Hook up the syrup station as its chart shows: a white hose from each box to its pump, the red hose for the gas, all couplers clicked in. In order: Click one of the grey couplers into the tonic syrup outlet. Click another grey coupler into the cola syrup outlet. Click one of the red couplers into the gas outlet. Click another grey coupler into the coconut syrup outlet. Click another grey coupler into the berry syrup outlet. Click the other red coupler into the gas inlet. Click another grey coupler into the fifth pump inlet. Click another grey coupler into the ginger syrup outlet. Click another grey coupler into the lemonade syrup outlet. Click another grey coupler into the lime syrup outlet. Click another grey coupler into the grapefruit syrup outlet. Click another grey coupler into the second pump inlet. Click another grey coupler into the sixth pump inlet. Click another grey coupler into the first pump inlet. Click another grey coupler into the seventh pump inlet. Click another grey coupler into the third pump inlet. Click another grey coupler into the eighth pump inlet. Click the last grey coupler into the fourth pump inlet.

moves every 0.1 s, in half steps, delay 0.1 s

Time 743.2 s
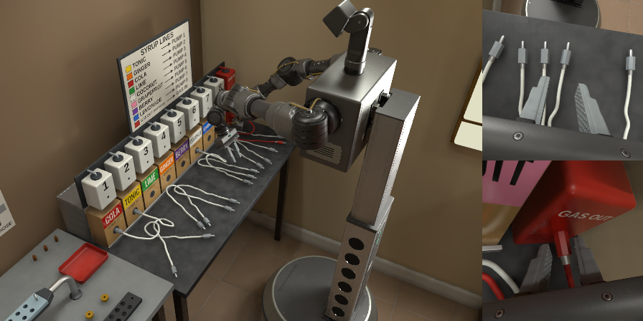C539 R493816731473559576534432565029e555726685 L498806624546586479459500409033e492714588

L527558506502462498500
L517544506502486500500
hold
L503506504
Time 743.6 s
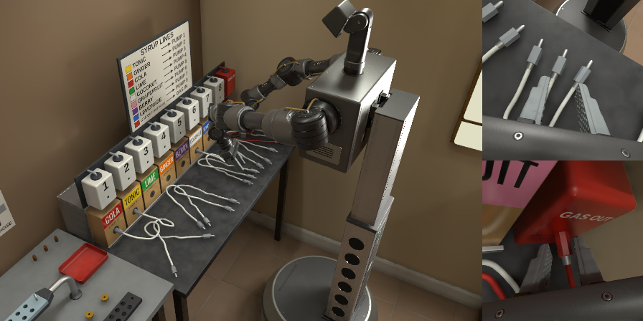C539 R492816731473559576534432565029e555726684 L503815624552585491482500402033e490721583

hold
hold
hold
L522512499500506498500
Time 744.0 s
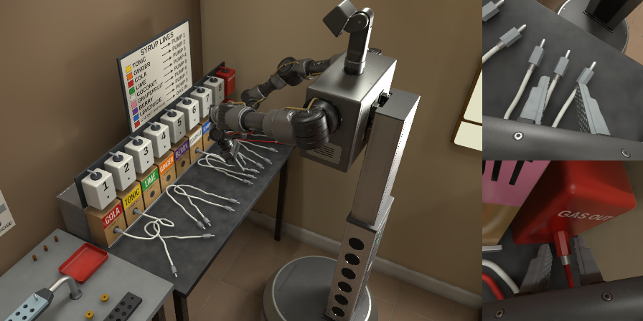C539 R493816731473559576534432565029e555726685 L503816625552585491482500402033e490722583

L540526498497512494500
L550538497497516492500
L540538496497514494500
L526538496
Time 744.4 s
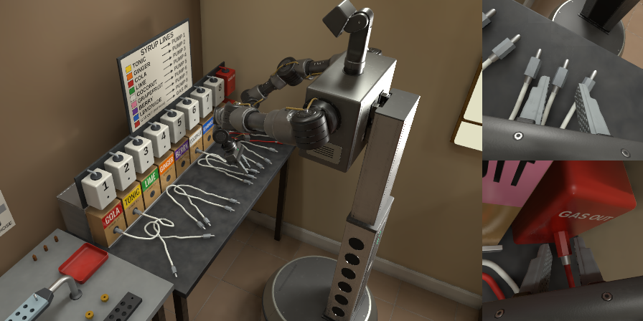C539 R493816731473559576534432565029e555726685 L509820624553583487477500403033e497725587

L512538496
L502530500
L498520500502500500467
hold
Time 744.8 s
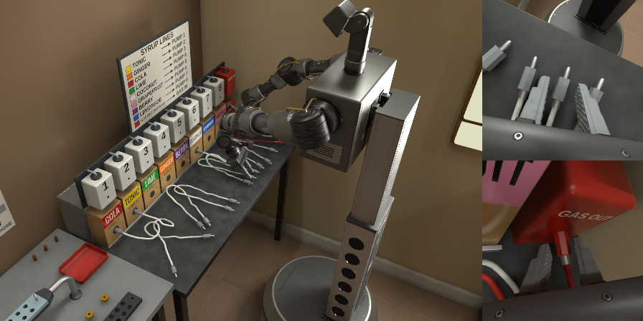C539 R493816731473559576534432565029e555726685 L512827624554583485473500404033e505731589

hold
hold
hold
hold
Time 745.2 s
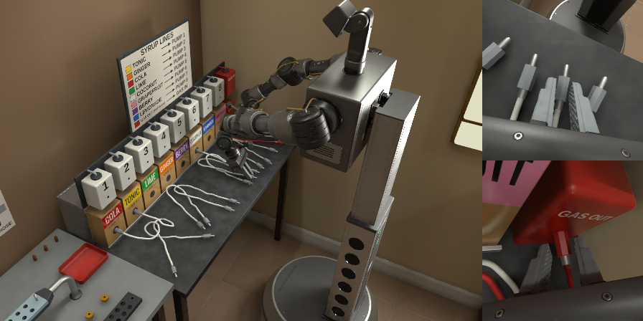C539 R493816731473559576534432565029e555726685 L512827624554583485473500404017e505731589

hold
hold
L492484485
L483462466498500500500e424468465
L467432444e372450424
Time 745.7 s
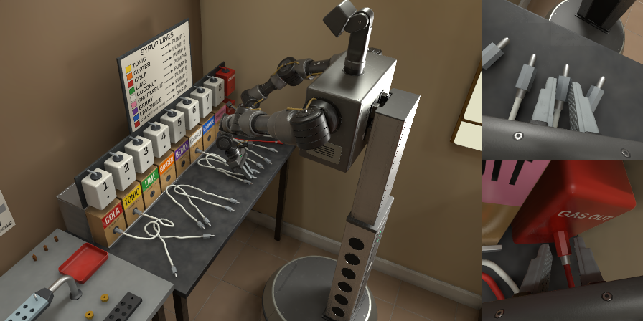C539 R493816731473559576534432565029e555726685 L511825622554583485473500404017e500729587

L455406428
L443390417
L437386414e386426385
L433386413e406412395
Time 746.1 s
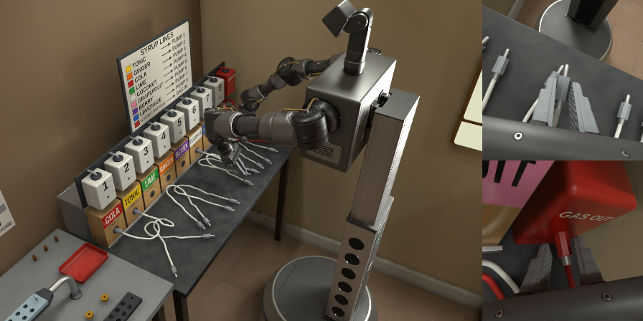C539 R492816731473559576534432565029e555726685 L501807608553583485473500404017e474718566

L425388416500502498500e422396410
L414398422500506498500e445396431
L403408431498514498500e471390470
L404430450496538501500e508404539
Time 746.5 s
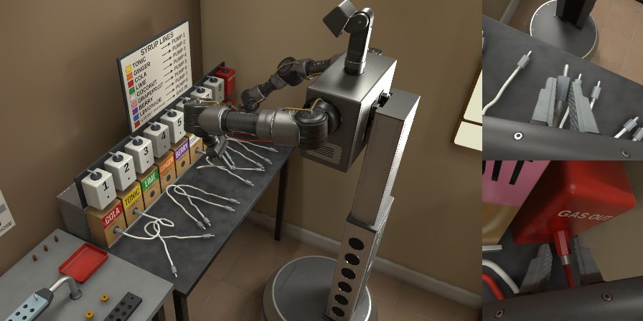C539 R493816731473559576534432565029e555726685 L488790595553583484471501404017e464703554

L411452471494562503500e548416604
L424474493491580507500e580442648
L432488506490588512500e601474647
L440500515490590516500e595514625
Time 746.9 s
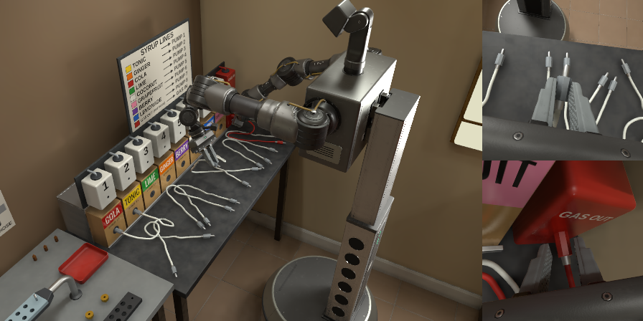C539 R493816731473559576534432565029e555726684 L471781590538583459431496428017e474687574

L444508520490590518500e584540593
L449516522493588519500e562536562
L453520527495590519500e543516542
L456522533499590518500
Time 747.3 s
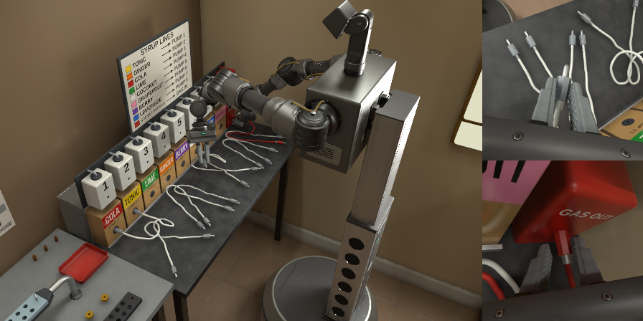C539 R492816731473559576534432565029e555726685 L461783594500583444404484476017e487692587

L463528538500590516500
L466530541502590512500e502492500
L470530545503590506500e486500490
L477528548502590500500e477502479
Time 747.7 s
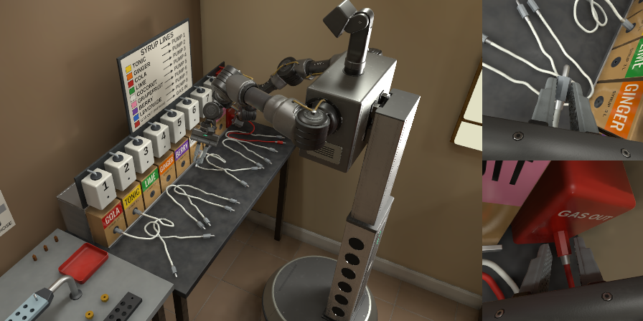C539 R493816731473559576534432565029e555726685 L455788600467582452406477525017e489690589

L487524550499590496500e472506476
L507526547493590495500e474518476
L523524545489588494500e481510481
L530526540487588492500e481512481
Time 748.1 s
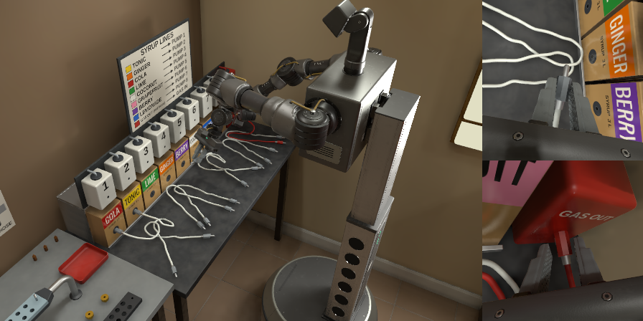C539 R493816731473559576534432565029e555726685 L454793610447582478440482578017e483693584

L529532534485586492500e476524473
L521544529483586494500e463548455
L510550525484586498500e457562442
L496556525486588502500e450568424
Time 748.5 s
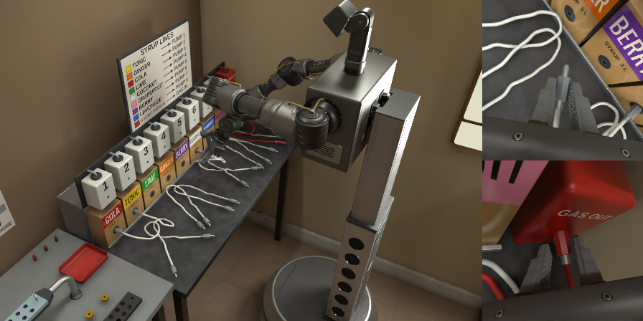C539 R493816731473559576534432565029e555726685 L458800616444583500491494599017e478700577

L486560526488588504500e451566416
L463564536492576503500e460560421
L442566545498562500500e474560435
L434550546500540500500e487550455
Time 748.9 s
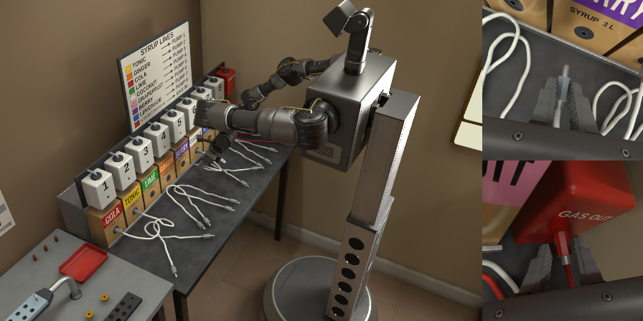C539 R493816731473559576534432565029e555726685 L454811621447583520535500594017e472709567

L439528537e499534480
L463508522
L483500511
hold
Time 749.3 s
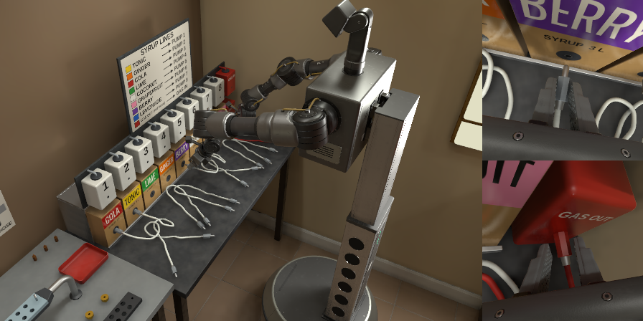C539 R493816731473559576534432565029e555726685 L444816627450583526547500588017e471716562

L500500500
hold
hold
L492502501
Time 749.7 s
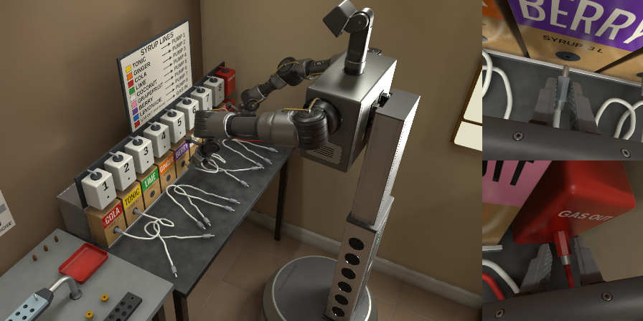C539 R493816731473559576534432565029e555726685 L444816628450583527547500588017e471716562

L486502504500500502500
L485500506
L487500508
L483500509
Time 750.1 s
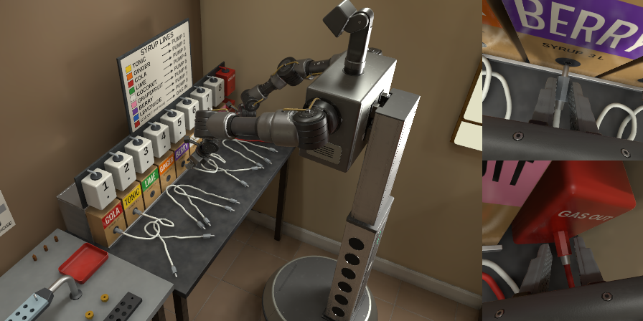C539 R493816731473559576534432565029e555726685 L442816629450582527547500588017e472716563

L481500511
L477498511
L475500512
L477500511
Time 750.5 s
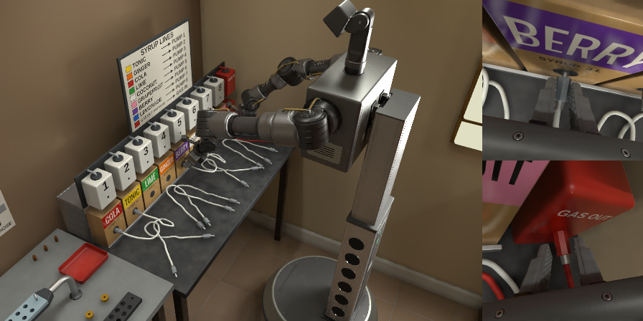C539 R493816731473559576534432565029e555726685 L439816630450583527547500588017e473717564

L479500509
L481500509
L487500506
L494500501
L502500498
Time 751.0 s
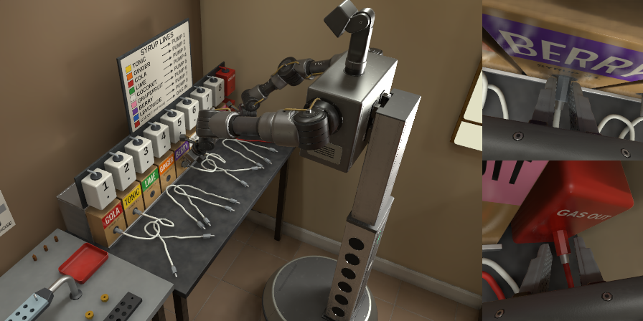C539 R493816731472559576535432565029e555726684 L438816631451583526547500588017e473717565

L503500495
hold
L504500497
hold
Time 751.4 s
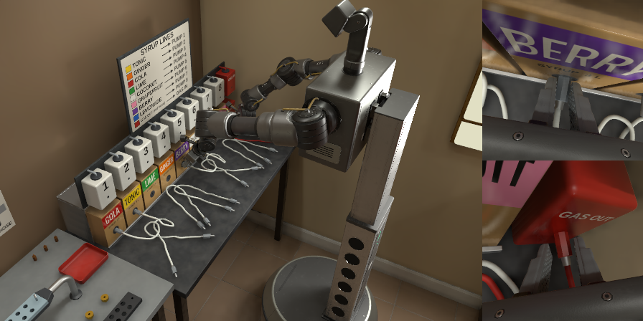C539 R493816731473559576534432565029e555726685 L438816631450582527547500588017e473717564

hold
L504500497500500500515
L504500497500500500512
hold
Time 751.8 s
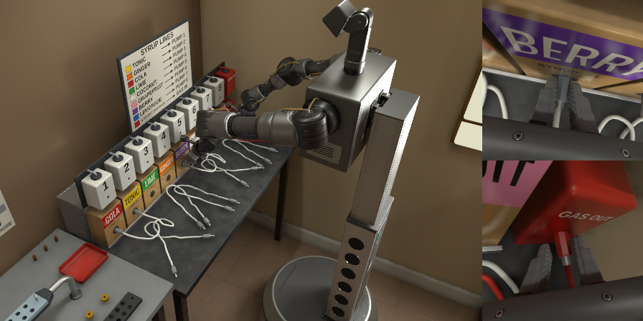C539 R493816731473559576534432565029e555726685 L438816631450582527547500588020e473717564

L502498498
R502492490
R506478471498500500500
R512460442490502503500
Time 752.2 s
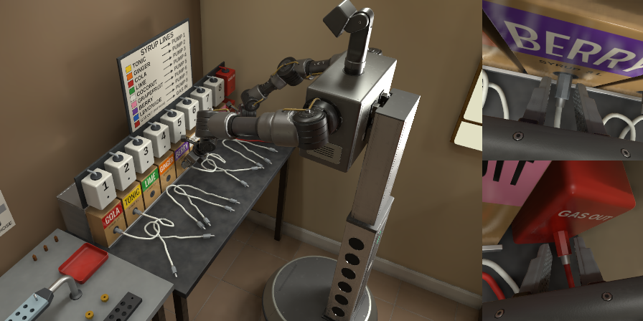C539 R493815730473559576534432565029e555725686 L439816630450582527547500588029e473717563

R513440411479502507500
R514428389463510508500
R512424379450520501500
R515434385445540496500e479464495
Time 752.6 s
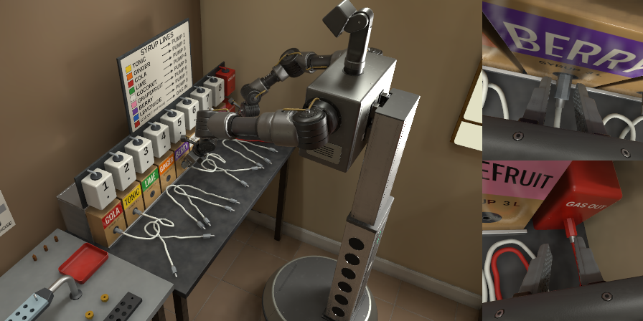C539 R495806716472567569538442572029e558718692 L439816630450582527547500588029e473717564

R517448396447562494500e444452462
R519460412453582497500e430440448
R523466424462594502500e434436447
R528472431469600509500e456446464
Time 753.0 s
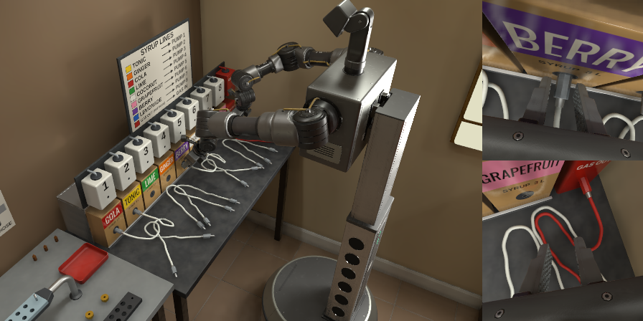C539 R499795695495589546567469567029e549707686 L438816630450582527547500588029e473717564

R533478435476602518500e475450483
R542484441487602522500e490454498
R551492446498600525500e492458501
R558500457509600521500e489462492
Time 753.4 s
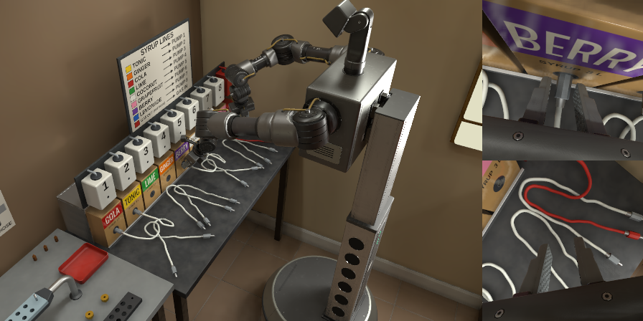C539 R505791683509594532598485515029e546698685 L439816630450582527547500588029e472717563

R566510470520600513500e476468471
R569520488525602502500e463480453
R571528504527602492500e459494441
R565530517526600486500e466514444
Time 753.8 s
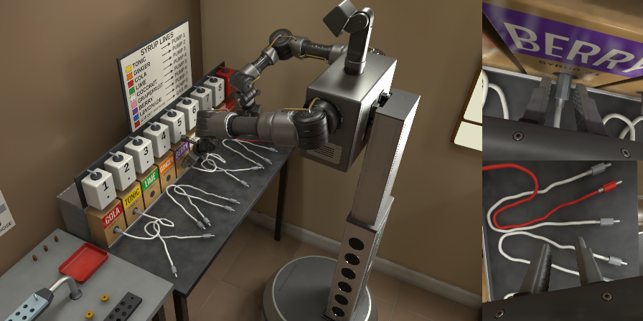C539 R516793678520592534591495459029e542694681 L439816630450582527547500588029e473717564

R562532525524600482500e477540457
R559534528518600483500e488556473
R559538532512600484500e502570490
R560546534508596487500e516580500
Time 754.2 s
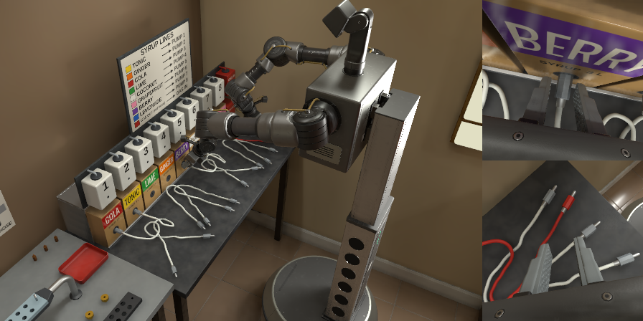C539 R529800683552583521539499408029e538703672 L438816630450582527547500588029e472717563

R565558541503588492500e531582520
R558566540501568496500
R543564534500538500500
R525550519e516566487
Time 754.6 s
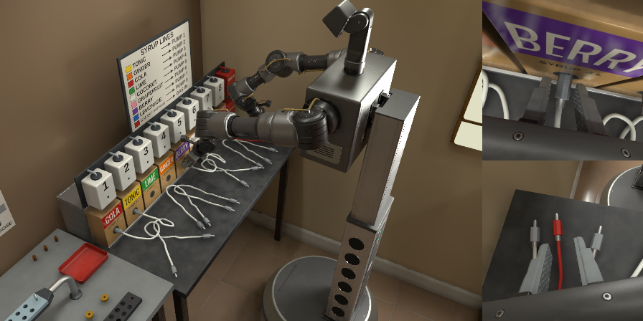C539 R539809689560580495491500400029e542714674 L438816630450582527547500588029e472717563

R511526508e508540487
Re503520492
hold
hold
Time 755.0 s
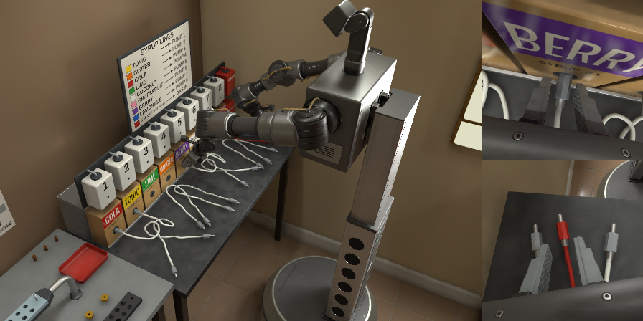C539 R542816692559580492486500401029e544723673 L438816630450582527547500588029e473717564

R520514499500500498500e511492521
R540526494500502498500e524492541
R547536493e531498544
R538536494e528510528
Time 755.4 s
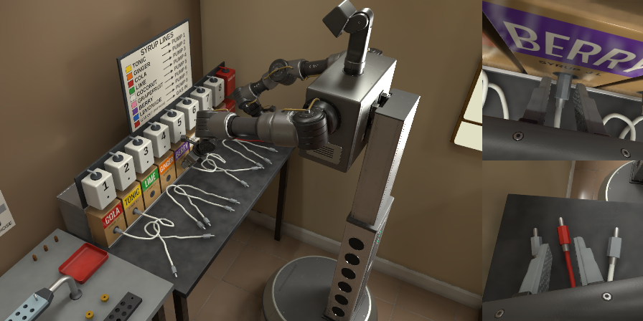C539 R545818691560579491486500401029e546722676 L438816630450582527547500588029e472717563

R524538496
R510536499
R502530500
R498520498500500500471
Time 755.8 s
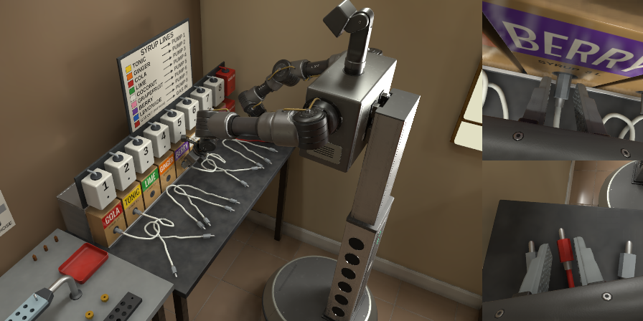C539 R551826691560579491485500401029e549728676 L439816630450582527547500588029e472717563

hold
hold
hold
hold
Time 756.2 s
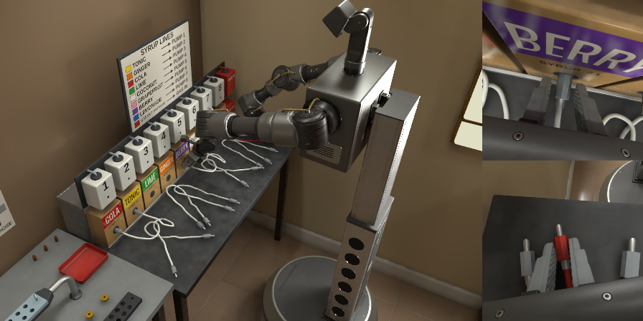C539 R550828691560579491485500401017e549729674 L439816630450582527547500588029e472717563

hold
hold
R503484504 L513484494
R505466507 L532466487500498500500
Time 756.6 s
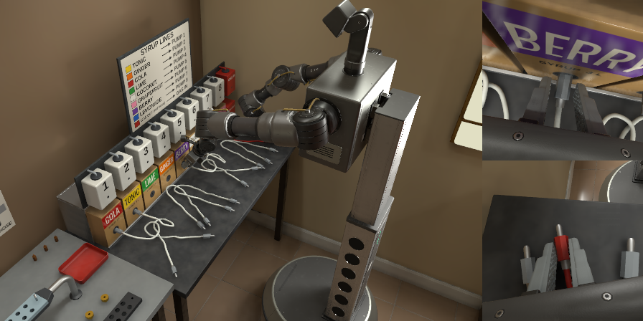C539 R550828691560579491485500401017e549729675 L439816630450582527547500588029e472717563

R511452521500498502500 L562446479500488498500e485462494
R517452532500494500500 L583440472497472496500e498470510
R528464554500490500500 L583444476497446492500e522490541
R535484570500488500500 L572458479496424488500e549506572
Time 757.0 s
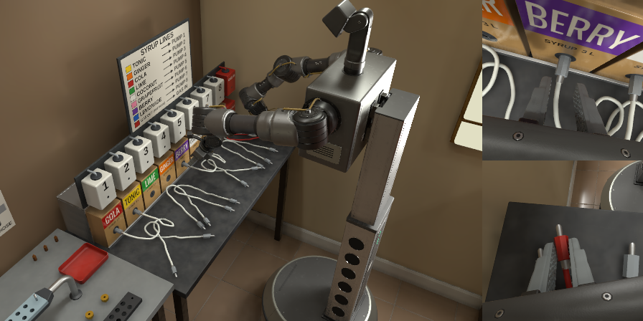C539 R552819695560580493487500401017e552720685 L450806626448583521537499593029e471711564

R535502576500486500500 L558472483497408480500e562494590
R530516566500486500500 L555480486498404474500e562472590
R521530545 L553482486502402473500e554458577
R512538525 L552482484504404473500e543456558
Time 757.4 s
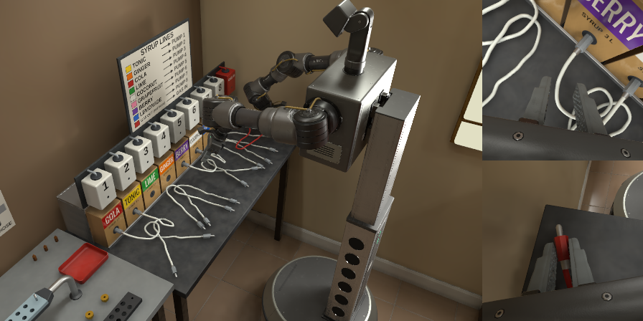C539 R558820707560580497495500400017e554720688 L460801624454588496489498599029e479710576

R503538508 L554484484509402478500e530462540
R500530498e499566452 L555486486510402482500e523464531
R494520487e499546464 L557492488507400491500e524472529
R491510477500502500500e495518479 L555494488501402496500e531480530
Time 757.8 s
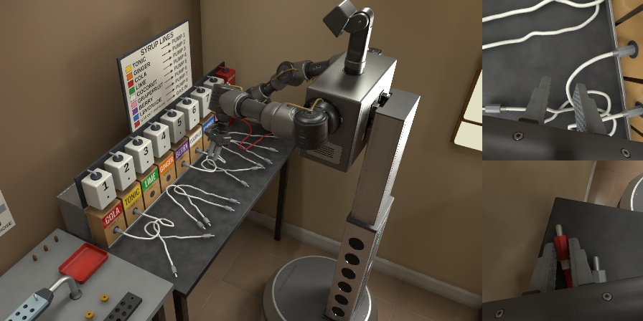C539 R559827710560580498496500400017e554732679 L471798621478595478428499569029e486701586

R485502468500504500500e489492494 L557500490494402501500e539502535
R482498460500508500500e487490494 L555506490488404502500e552518539
R477498455500510500500e486494490 L557514490482404501500e567534545
R479500455500510500500 L551518490480406499500e575542545
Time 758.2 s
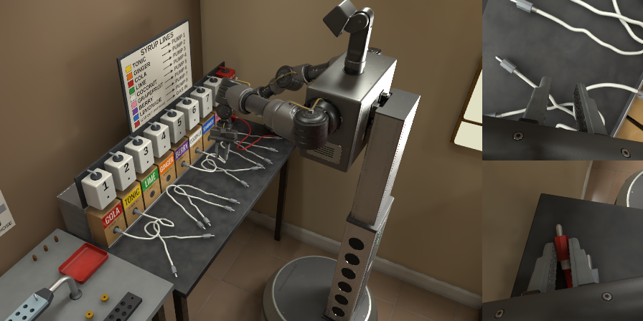C539 R557827704560580496493500400017e553731678 L482799619496594465401500512029e495703593

R480500459500508500500 L546522497483412496500e557534532
R482500462500508500500 L542522498485420496500e534528513
R482500462500508500500e488494490 L542530494489424496500e514542498
R482500460500508500500e489492492 L546550495491422495500e502558484
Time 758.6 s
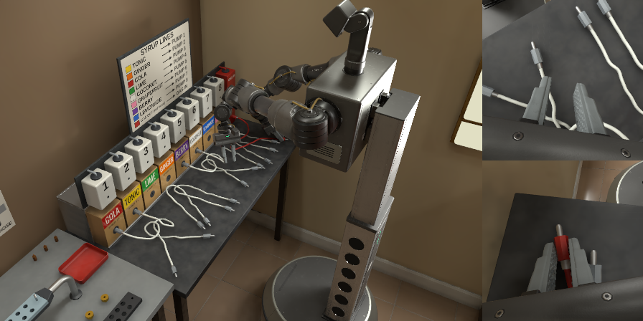C539 R553827696560580493488501401017e551731676 L490803618519589459409500458029e503710597

R483500464e489492492 L542564498495432495500e491558477
R486500472 L532566499497458496500e491542481
R491500483 L520552499e492522487
R497500492 L510528501e495508495
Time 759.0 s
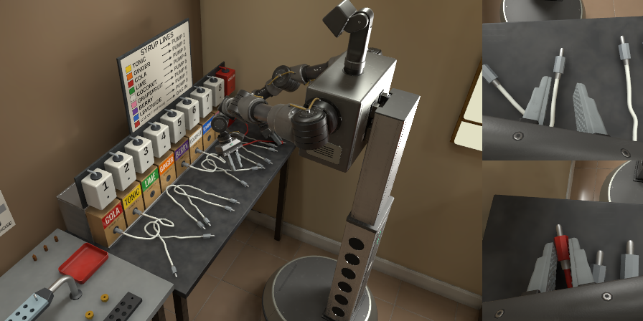C539 R550828690560580492485501401017e549730674 L497812618535587466430500428029e502718594

Le497500496
hold
hold
R500500498
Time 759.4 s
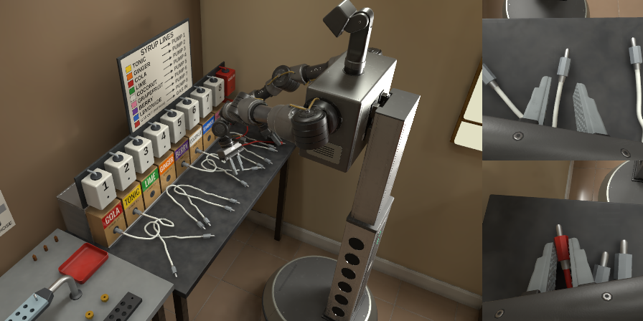C539 R550828689560580491485500401017e549730674 L498816618536587467431500427029e502719593

hold
L505506493
L517520481
L528530472
